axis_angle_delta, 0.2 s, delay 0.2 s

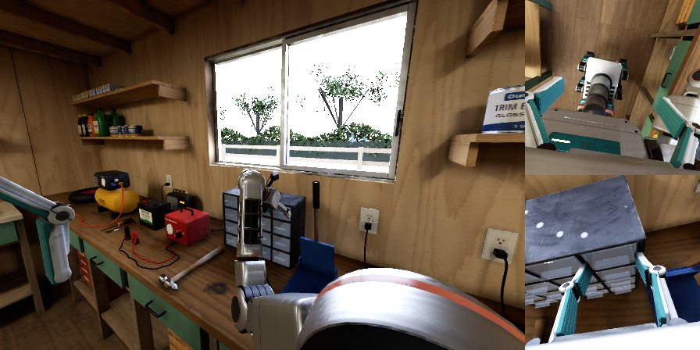R 455 -784 269, 0 -77 -64, -100 0 0, 75. L 341 -36 449, 0 0 -100, 0 -100 0, 144. Camera 90 -79 579, 53 -83 -19, -84 -53 0

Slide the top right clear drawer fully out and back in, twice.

right position: 0.0 5.3 0.7
left position: 0.0 0.0 0.0
